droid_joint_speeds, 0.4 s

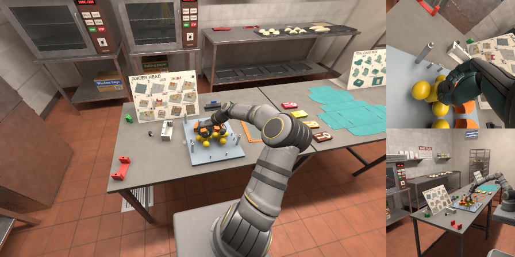R joints 48 45 43 93 10 43 -84, 528 -26 95, 0 -1 -100, 49 87 -1, 32, tips 13 16 104, 17 60 105, 4 61 105. Torso joints 591. Base. Head -12 47. Camera 18 142 713, 67 -14 -73, -20 -98 0

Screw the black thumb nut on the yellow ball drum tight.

[-0.12, 0.20, 0.02, -0.35, -0.17, 0.46, -0.30, 0.67, 0.000, -0.006, 0.000, 0.000, 0.000, 0.000, -0.001, -0.001, -0.002, 0.000, 0.000, 0.000, 0.000, 0.00, 0.00]
